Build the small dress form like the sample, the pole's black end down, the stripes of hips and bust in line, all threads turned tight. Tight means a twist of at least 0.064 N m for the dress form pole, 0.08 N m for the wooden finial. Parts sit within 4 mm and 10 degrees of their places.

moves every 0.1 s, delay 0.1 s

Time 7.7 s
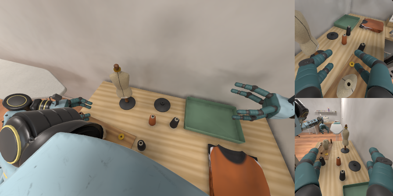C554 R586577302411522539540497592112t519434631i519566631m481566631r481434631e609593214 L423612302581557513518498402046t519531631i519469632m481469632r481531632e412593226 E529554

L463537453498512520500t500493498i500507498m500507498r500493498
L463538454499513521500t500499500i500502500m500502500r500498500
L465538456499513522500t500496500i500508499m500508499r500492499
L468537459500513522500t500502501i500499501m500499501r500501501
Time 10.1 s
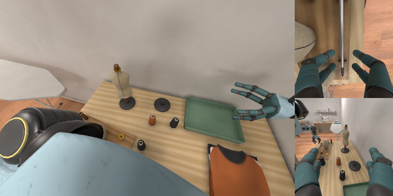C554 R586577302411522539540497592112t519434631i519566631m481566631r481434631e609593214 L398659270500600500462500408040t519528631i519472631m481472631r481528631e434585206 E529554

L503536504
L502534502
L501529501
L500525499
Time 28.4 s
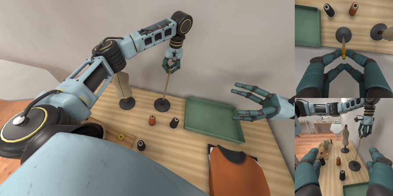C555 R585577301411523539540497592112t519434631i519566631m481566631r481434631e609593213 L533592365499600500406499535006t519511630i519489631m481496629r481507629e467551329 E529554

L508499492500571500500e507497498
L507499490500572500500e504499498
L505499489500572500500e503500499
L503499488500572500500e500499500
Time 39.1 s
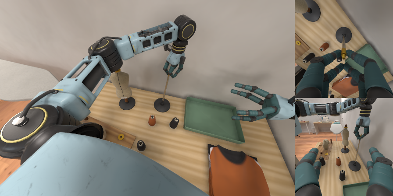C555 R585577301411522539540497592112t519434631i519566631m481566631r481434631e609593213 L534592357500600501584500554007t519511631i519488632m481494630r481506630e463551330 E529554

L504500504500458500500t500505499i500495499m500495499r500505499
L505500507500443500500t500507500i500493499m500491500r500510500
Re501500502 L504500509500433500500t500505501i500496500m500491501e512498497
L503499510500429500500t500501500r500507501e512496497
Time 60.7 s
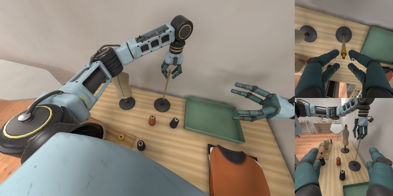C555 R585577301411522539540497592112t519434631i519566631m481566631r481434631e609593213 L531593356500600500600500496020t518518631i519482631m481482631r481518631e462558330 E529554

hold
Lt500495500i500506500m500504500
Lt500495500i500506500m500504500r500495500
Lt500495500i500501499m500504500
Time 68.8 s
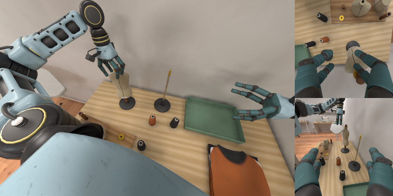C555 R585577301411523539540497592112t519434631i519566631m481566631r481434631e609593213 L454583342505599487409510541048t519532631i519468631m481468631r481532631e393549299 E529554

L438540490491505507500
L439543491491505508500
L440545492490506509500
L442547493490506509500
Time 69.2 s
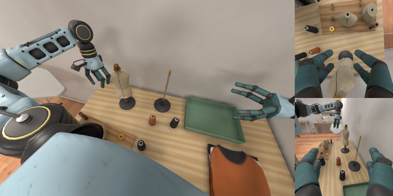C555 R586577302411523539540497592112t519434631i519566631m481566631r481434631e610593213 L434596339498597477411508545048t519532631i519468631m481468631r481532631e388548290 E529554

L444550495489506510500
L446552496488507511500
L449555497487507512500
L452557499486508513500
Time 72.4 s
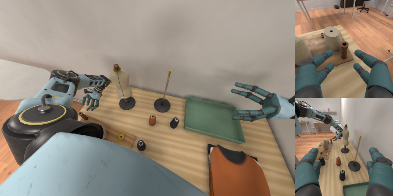C555 R585577301411523539540497592112t519434631i519566631m481566631r481434631e609593213 L391656338445554437425500566048t519532631i519468631m481468631r481532631e416574316 E529554

L483525480
L486522483
L489518486
L490515488
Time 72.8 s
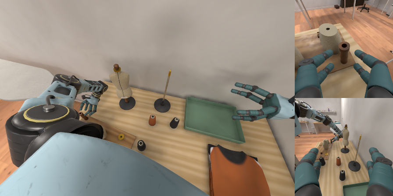C555 R585577301411523539540497592112t519434631i519566631m481566631r481434631e610593213 L386664332445554437425500566048t519532631i519468631m481468631r481532631e416578314 E529554

L493510492
hold
hold
L500500498
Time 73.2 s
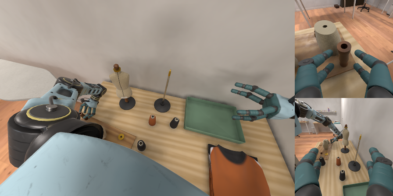C555 R585577301411523539540497592112t519434631i519566631m481566631r481434631e609593213 L384668330445554437425500566048t519532631i519468631m481468631r481532631e416580314 E529554

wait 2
Lt500495500i500505500m500505500r500495500
hold
Lt500495500r500495500
Lt500495500i500504500m500504500r500495500
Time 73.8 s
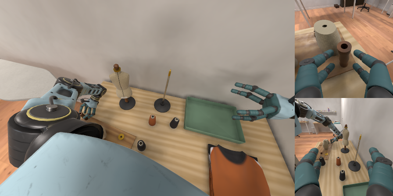C555 R585577301411523539540497592112t519434631i519566631m481566631r481434631e609593213 L384668329445554437425500566042t519528631i519471631m481471631r481529631e416580314 E529554

Lt500495500i500504500m500504500r500495500
Lt500495500i500504500m500504500r500495500
Lt500495500i500504500m500504500r500495500
Lt500495500i500504500m500504500r500495500
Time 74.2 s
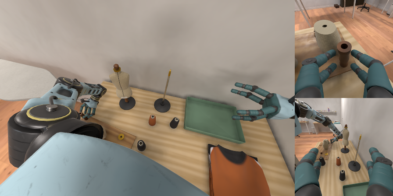C555 R585577301411523539540497592112t519434631i519566631m481566631r481434631e609593213 L384668329445554437425500566030t519522631i519476631m481476631r481523631e416580314 E529554

Lt500495500i500504500m500504500r500495500
Lt500497500i500501500m500504500r500495500
Lt500500499i500499500m500504500r500495500
Lm500504500r500495500
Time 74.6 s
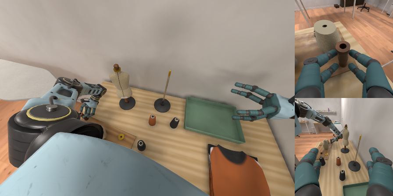C555 R585577301411523539540497592112t519434631i519566631m481566631r481434631e609593213 L384668329445554437425500566025t519518632i519477631m481480631r481517631e416580314 E529554

Lt500501500m500504501r500495500
Lm500504500r500495500
Lm500504500r500495500
Lm500505500r500495500
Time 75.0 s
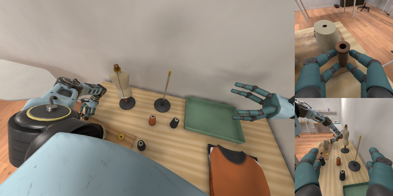C555 R585577301411523539540497592112t519434631i519566631m481566631r481434631e609593213 L384668329445554437425500566027t519520631i519476631m481485631r481512631e416580314 E529554

Lr500495500
Lm500504500r500495500
Lm500505500r500496500
Lm500505500
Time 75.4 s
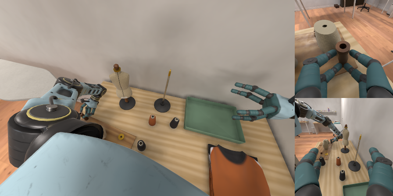C555 R585577301411523539540497592112t519434631i519566631m481566631r481434631e609593213 L384668329445554437425500566027t519520631i519476631m481489631r481507631e416580314 E529554

Lm500505500
Lt500498499i500501500m500502499r500498499
Lt500495499i500507499m500506497r500493497
Lt500495500i500504500m500504500r500498500
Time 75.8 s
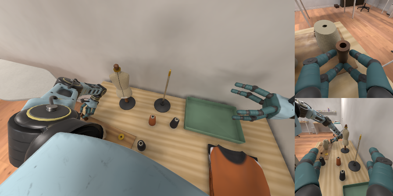C555 R585577301411523539540497592112t519434631i519566631m481566631r481434631e609593213 L384668329445554437425500566026t519519631i519476631m481492631r481506631e416580314 E529554

Lt500499500i500502500m500503499r500497499
Lt500497498i500506498m500507497r500493497
L500495499i500507498
L500488499t500495498i500508498m500508496r500491496
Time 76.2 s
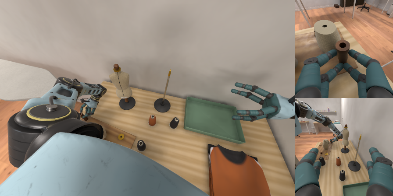C555 R585577301411523539540497592112t519434631i519566631m481566631r481434631e609593213 L384668329445554437425500566024t519518631i519477631m481493631r481505631e416580314 E529554

L500481499t500495499m500508497
L500476499
L500475499
L500476499
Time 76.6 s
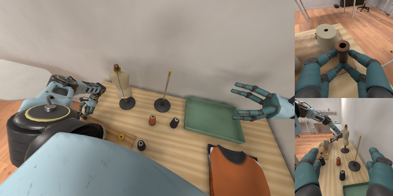C555 R585577301411523539540497592112t519434631i519566631m481566631r481434631e609593213 L384663330445554437425500566023t519517631i519478631m481493631r481505631e412576313 E529554

L500481498
L500488499
hold
hold
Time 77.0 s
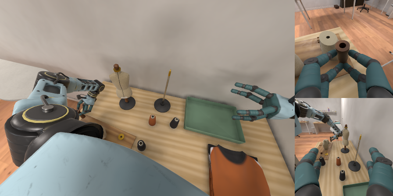C555 R585577301411523539540497592112t519434631i519566631m481566631r481434631e609593213 L384657330445555437425500566023t519517631i519478631m481493631r481505631e408571312 E529554

hold
hold
L503489507500502498500
L506478518500504495500
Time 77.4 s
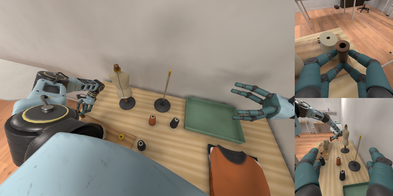C555 R585577301411523539540497592112t519434631i519566631m481566631r481434631e609593213 L384656330445554437425500566023t519517631i519478631m481493631r481505631e408571312 E529554

L510464530500507492500
L514455539500510491500
L517449543500512490500
L519446545500514489500
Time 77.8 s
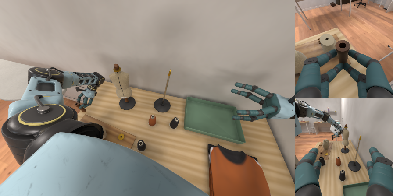C555 R585577301411523539540497592112t519434631i519566631m481566631r481434631e610593213 L387646340445559441430506572023t519517631i519478631m481493631r481505631e407566312 E529554

L521445545501515489500e502480506
L523445544501516489500
L526445543502517489500
L529446542503519490500
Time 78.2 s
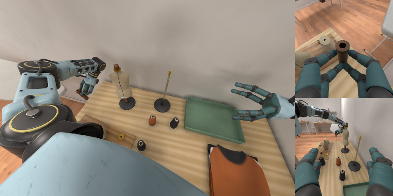C555 R585577301411523539540497592112t519434631i519566631m481566631r481434631e609593213 L394627356444568453446514583023t519517631i519478631m481493631r481505631e407559314 E529554

L532447541503520490500
L535447539504521490500
L538448537505522490500
L540450534506522491500
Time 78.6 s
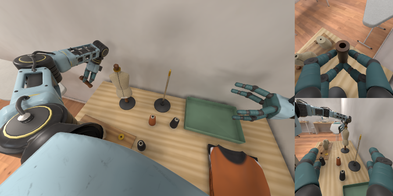C555 R585577301411523539540497592112t519434631i519566631m481566631r481434631e609593213 L405610370443576468468515593023t519517631i519478631m481493631r481505631e409554316 E529554

L542452531507523492500
L543455527508523492500
L545458524508523493500
L546461520509523493500
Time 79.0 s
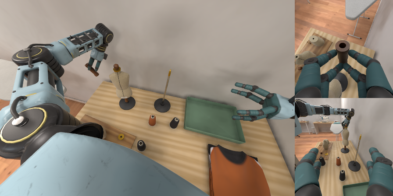C555 R585577301411523539540497592112t519434631i519566631m481566631r481434631e609593213 L418596380445583489493509599023t519517631i519478631m481493631r481505631e412551318 E529554

L547464517509523494500e508486504
L548466514510523495500
L548469511510523496500
L549471508510523496500
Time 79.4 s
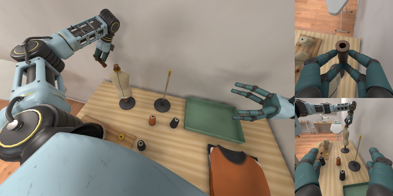C555 R585577301411523539540497592112t519434631i519566631m481566631r481434631e609593213 L433585386450586511519498598023t519517631i519478631m481493631r481505631e414547320 E529554

L550474505511523497500
L552476502511523497500
L553478499511523498500
L553480497511523499500
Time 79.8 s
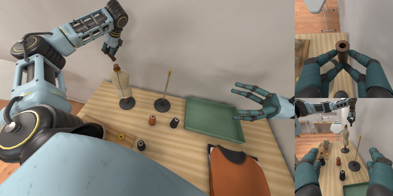C555 R585577301411523539540497592112t519434631i519566631m481566631r481434631e609593213 L450577389458585533543486589023t519517631i519478631m481493631r481505631e416545321 E529554

L554482494512522500500
L555484492512522500500
L556486488512522501500
L558488486511523503500
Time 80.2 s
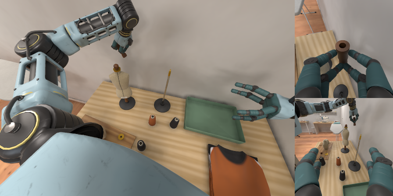C555 R585577301411523539540497592112t519434631i519566631m481566631r481434631e609593213 L465572388467580551561477576023t519517631i519478631m481493631r481505631e418544322 E529554

L559490482511523504500e518494508
L560492480510523505500
L561494476510522506500
L561496473510522508500
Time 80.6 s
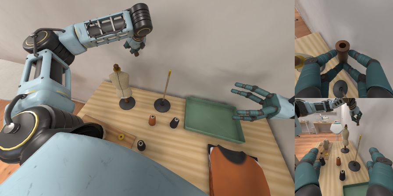C555 R585577301411523539540497592112t519434631i519566631m481566631r481434631e609593213 L485569383478571567579472555023t519517631i519478631m481493631r481505631e423543324 E529554

L562498470509521510500
L563500466508521511500e539483508
L563502463507520512500e546473505
L561503460506519513500e551462499
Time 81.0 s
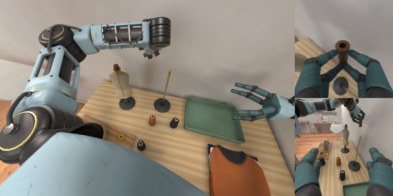C555 R585577301411523539540497592112t519434631i519566631m481566631r481434631e609593213 L508569373489561578593479530023t519517631i519478631m481493631r481505631e437538328 E529554

L559504458505517515500e557459494
L556506457504516516500e560464490
L547506461502513515500e556470487
L537505468501509512500e546480488
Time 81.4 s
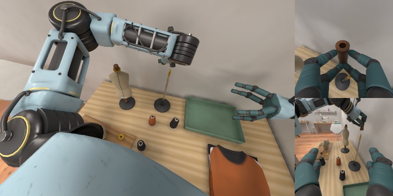C555 R585577301411522539540497592112t519434631i519566631m481566631r481434631e609593213 L526571360493556583599495512023t519517631i519478631m481493631r481505631e455526326 E529554

L522503479
L510501489500503503500
hold
hold
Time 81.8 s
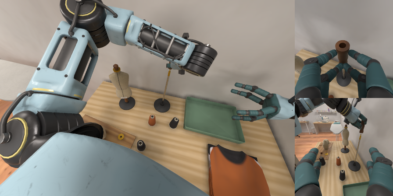C555 R585577301411522539540497592112t519434631i519566631m481566631r481434631e609593213 L532572355493555583600501507023t519517631i519478631m481493631r481505631e462523324 E529554

hold
hold
hold
hold
L497500500
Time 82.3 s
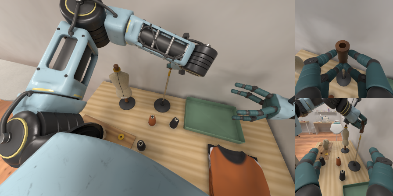C555 R585577301411522539540497592112t519434631i519566631m481566631r481434631e609593213 L532572355494555583600501507023t519517631i519478631m481493631r481505631e463523324 E529554

hold
hold
hold
hold
L499504500
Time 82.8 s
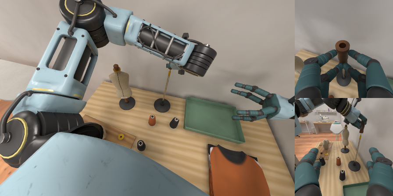C555 R585577301411522539540497592112t519434631i519566631m481566631r481434631e609593213 L532572355494555583600501507023t519517631i519478631m481493631r481505631e462523324 E529554

L499508501
L499512501
L498513501
L498514500
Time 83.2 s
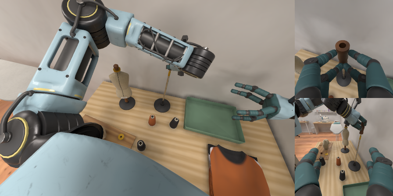C555 R585577301411522539540497592112t519434631i519566631m481566631r481434631e609593213 L532575356494555583600501507023t519517631i519478631m481493631r481505631e463525325 E529554

L498515499t500497500i500508498
L499524499
L499534499
L499547499
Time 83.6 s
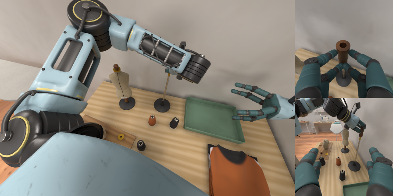C555 R585577301411522539540497592112t519434631i519566631m481566631r481434631e609593213 L532580356494555583600501507023t519518632i519478631m481493631r481505631e464527325 E529554

L499554499500500500500
L498559499
L498560499t500495498
L498561499500500500500
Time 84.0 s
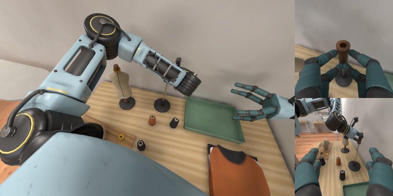C555 R585577301411522539540497592112t519434631i519566631m481566631r481434631e609593213 L532600356493555583600501507023t519518632i519478631m481493631r481505631e469537327 E529554

L498562499
L498562499
L498562499
L498561499
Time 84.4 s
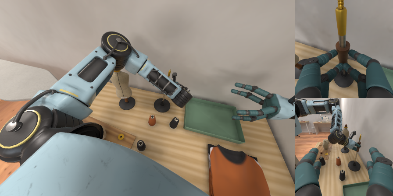C555 R585577301411522539540497592112t519434631i519566631m481566631r481434631e609593213 L532620356493555583600502508023t519517631i519478631m481493631r481505631e474548327 E529554

L499561499
L499561499
L499561499e510545489
L498561499e508547487
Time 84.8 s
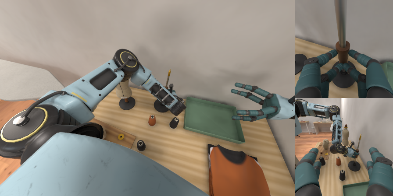C555 R585577301411523539540497592112t519434631i519566631m481566631r481434631e609593213 L532637356493555583600502508023t519517631i519478631m481493631r481505631e477558325 E529554

L498559499e505548485
L498550499e501543485
L498539499e501534486
L498527499e501523489
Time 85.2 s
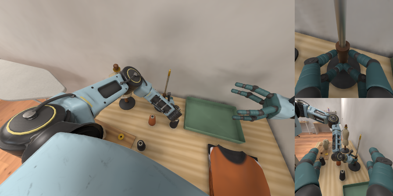C555 R585577301411522539540497592112t519434631i519566631m481566631r481434631e609593213 L532656356493555583600502508023t519517631i519478631m481493631r481505631e480575320 E529554

L498518499
hold
hold
L499501500
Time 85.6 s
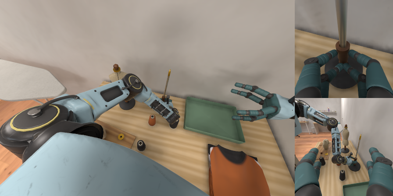C555 R585577301411522539540497592112t519434631i519566631m481566631r481434631e609593213 L532661356493555583600502507023t519517631i519478631m481493631r481505631e480579318 E529554

L499500500
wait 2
Lt500498499i500504499m500504498r500496498
Lt499500500i500501500m500500501r500501500
Lt500502500i500498500m500498500r500502500
Lt500504500i500496500m500496500r500504500
Lt500511500i500489500m500484499r500515500
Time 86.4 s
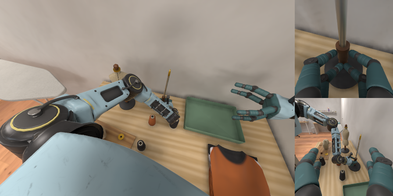C555 R585577301411522539540497592112t519434631i519566631m481566631r481434631e609593213 L532661356493555583600501507026t519519631i519476631m481491632r481507632e480579318 E529554

Lt500515500i500484500m500477500r500525500
Lt500510500i500490500m500480499
Lt500504500i500498500r500514499
Li500504500
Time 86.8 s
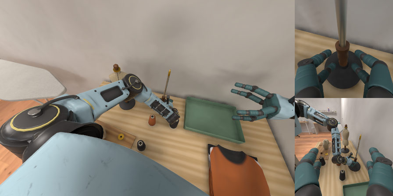C555 R585577301411522539540497592112t519434631i519566631m481566631r481434631e609593213 L532661356493555583600501507052t519532631i519464631m481470631r481530632e480579318 E529554

L499497496i500504500m500498500
L499492489
L500486480
L501481472
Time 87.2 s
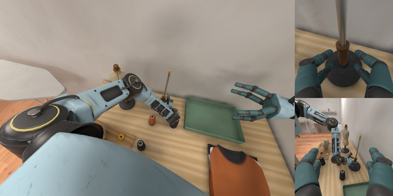C555 R585577301411522539540497592112t519434631i519566631m481566631r481434631e609593213 L532660354493555583600501507049t519532631i519467631m481467631r481532631e480579318 E529554

L501480470
L501482473
L500487480
hold
